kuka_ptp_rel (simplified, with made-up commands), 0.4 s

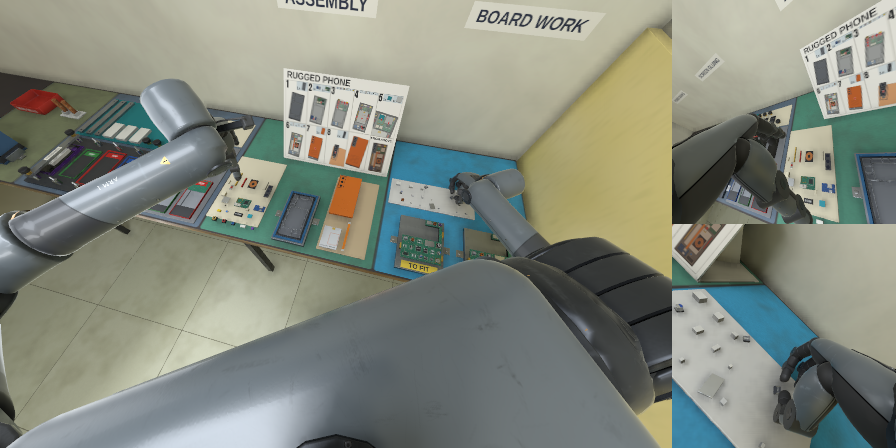R joints -22 44 8 96 33 -44 21, 412 -581 19, 0 0 -100, 92 -39 0, 3, tips 17 32 107, 25 60 109, 6 44 75, -13 40 67. L joints 56 52 -59 118 39 -83 74, 581 78 268, 0 0 -100, -100 0 0, 96, tips 17 13 122, 29 -106 123, 6 -107 125, -18 -107 121. Torso joints 760. Base. Camera 111 -22 676, 45 -16 -88, -34 -94 0

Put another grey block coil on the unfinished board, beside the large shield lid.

R: PTP_REL {A1 0.75, A2 -0.58, A3 -0.97, A4 -1.77, A5 -0.29, A6 1.37, A7 -0.70}
L: PTP_REL {A1 -0.04, A2 0.06, A3 0.03, A4 0.07, A5 0.00, A6 0.01, A7 0.01}
